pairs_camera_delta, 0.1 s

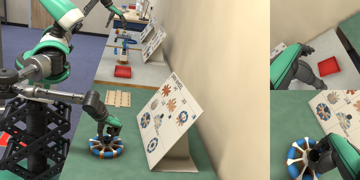R -114 197 1108, -14 92 37, 73 -16 66, 18, tips 15 23 124, 15 69 124, 7 44 65, -10 41 58, -21 40 53. L -126 -415 1791, -13 92 38, -97 -5 -22, 96, tips 15 12 123, 21 -106 124, 4 -106 125, -13 -107 122, -28 -104 102. Base. Camera 663, 13 -92 -38

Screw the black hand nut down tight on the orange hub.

R: position x=-1 y=+5 z=+2 rotation rx=-3.7 ry=+24.9 rz=+9.8 grip=-15 thumb thumb_x=+3 thumb_y=+28 thumb_z=-9 index index_x=+5 index_y=-25 index_z=-8 middle middle_x=+0 middle_y=+0 middle_z=-1 ring ring_x=+0 ring_y=+0 ring_z=+0 little little_x=+0 little_y=+1 little_z=-1 | L: position x=+2 y=+1 z=-1 rotation rx=+0.1 ry=+0.0 rz=+0.1 | base forward=+0 left=+0 turn_left=+0.0
